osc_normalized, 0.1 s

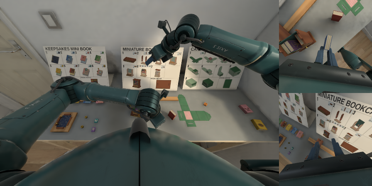R 537 -60 284, 46 41 -79, 66 -75 0, 40. L 304 -66 119, 20 -19 -96, -84 -54 -6, 13. Base. Head 0 50. Camera 107 0 541, 65 0 -76, 0 -100 0

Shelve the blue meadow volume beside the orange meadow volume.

[-0.049, -0.064, -0.053, -0.014, 0.018, -0.049, 0.26, 0.001, 0.049, -0.014, -0.017, -0.020, 0.105, 0.84, 0.000, 0.000, 0.000, 0.000, 0.000]
